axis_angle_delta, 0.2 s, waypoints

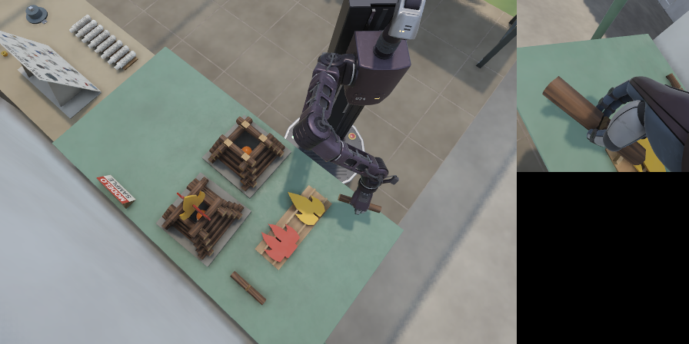R 500 -42 105, -15 9 -99, 94 -29 -17, 21, tips 13 22 104, 20 56 105, 6 55 105, -8 35 48, -18 34 44. Base. Camera 742 -425 1225, -31 1 -95, 2 100 0

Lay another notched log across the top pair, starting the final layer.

position: -2.9 -5.6 2.4; rotation: 0.32 0.07 0.94 14.3; gripper: 0.6; thumb: 0.1 2.1 -0.7; index: -0.1 -0.9 -0.3; middle: -0.1 -1.2 -0.6; ring: 0.0 0.0 -0.1; little: 0.0 0.0 0.0
base: 0.0 0.0 0.0
